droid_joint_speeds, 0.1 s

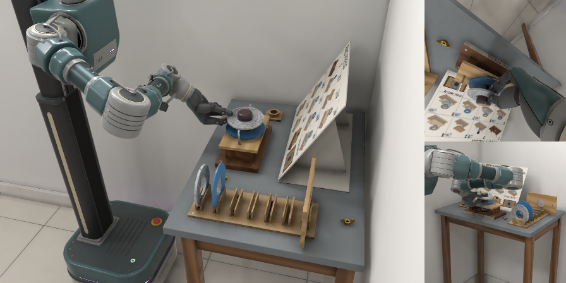R joints 75 28 -106 125 13 -84 -67, 506 15 889, 100 4 -3, -4 20 -98, 3, tips 16 36 125, 24 53 126, 6 55 125, -10 43 56, -22 42 51. Torso joints 651. Base. Camera 842 -1023 1540, -29 77 -56, 95 32 -5

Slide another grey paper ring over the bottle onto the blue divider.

[0.00, 0.00, 0.00, 0.00, 0.00, 0.00, 0.00, 0.95, 0.001, -0.010, 0.001, 0.000, 0.000, 0.000, 0.000, 0.000, 0.000, 0.000, 0.000, 0.000, 0.000, 0.000, 0.000, 0.000, 0.000, 0.000, 0.00]
